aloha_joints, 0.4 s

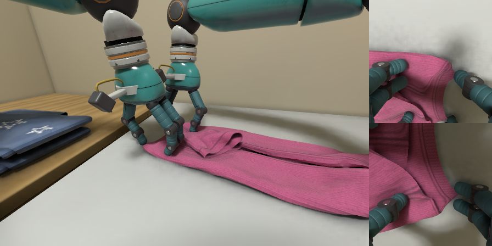R joints 102 28 -70 68 86 -88 8, 554 8 18, -6 4 -100, 61 79 -1, 56, tips 0 -37 145, 12 36 147, -12 36 147. L joints 103 54 -83 114 -100 68 146, 460 57 20, 12 -16 -98, 48 87 -9, 56, tips 0 37 145, 12 -36 146, -12 -36 147. Torso joints 408. Base. Head 0 23. Camera 191 0 173, 92 0 -39, 0 -100 0
[1.805, 0.950, -1.450, 1.993, -1.743, 1.195, 2.546, 0.44, 0.000, 0.037, 0.145, 0.012, -0.036, 0.146, -0.012, -0.036, 0.147, 1.784, 0.494, -1.226, 1.186, 1.498, -1.543, 0.142, 0.44, 0.000, -0.037, 0.145, 0.012, 0.036, 0.147, -0.012, 0.036, 0.147, 0.408, 0.000, 0.000, 0.000, -0.001, 0.398]

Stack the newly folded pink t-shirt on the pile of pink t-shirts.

[1.800, 0.948, -1.453, 1.989, -1.749, 1.190, 2.536, 0.43, 0.000, 0.034, 0.146, 0.012, -0.033, 0.147, -0.012, -0.034, 0.147, 1.780, 0.492, -1.227, 1.182, 1.496, -1.538, 0.138, 0.43, 0.000, -0.035, 0.145, 0.012, 0.034, 0.146, -0.012, 0.034, 0.146, 0.407, 0.000, 0.000, 0.000, -0.001, 0.399]
